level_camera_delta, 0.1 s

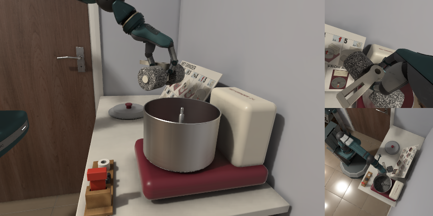R 4 90 601, 14 96 23, 96 -8 -26, 24, tips 16 26 125, 21 68 126, 4 62 125. Base. Camera 1149, 1 33 94, 100 -4 0

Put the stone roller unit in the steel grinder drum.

R522500449500509499485t505529489i499476491m501494497 B500500500
